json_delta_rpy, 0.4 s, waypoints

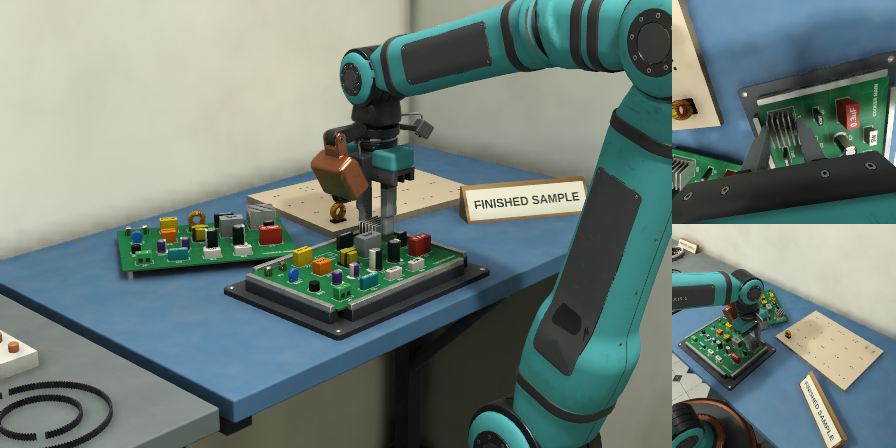R 393 -87 55, 0 0 -100, -100 9 0, 34. Base. Camera -585 1161 601, 61 -72 -33, -77 -64 -1

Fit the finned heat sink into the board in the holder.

{"arm": {"position": {"x": -0.1, "y": 0.0, "z": -1.2}, "rotation": {"roll": 0.1, "pitch": -0.1, "yaw": -0.2}, "grip": 0.45}, "base": {"forward": -0.7, "left": 0.0, "turn_left": 0.0}}
